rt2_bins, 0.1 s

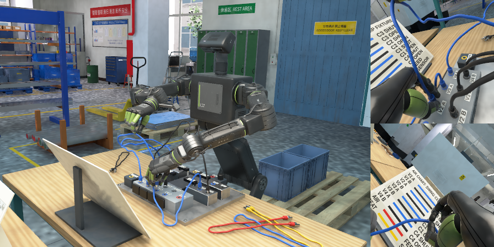R 639 104 278, 51 6 -86, 78 37 49, 0, tips 17 34 107, 20 49 108, 7 45 63, -10 43 56, -22 42 51. L 581 177 94, -8 -29 -95, -74 66 -14, 6, tips 15 -34 125, 24 -51 125, 6 -59 126, -10 -40 65, -22 -40 58. Base. Camera 1359 1123 612, -68 -70 -23, -72 69 3

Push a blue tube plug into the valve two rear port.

0 128 128 127 128 127 128 255 128 128 128 128 128 128 128 128 128 128 128 128 128 128 128 128 128 127 128 128 128 255 128 128 128 128 128 128 128 128 128 128 128 128 128 128 128 128 128 128
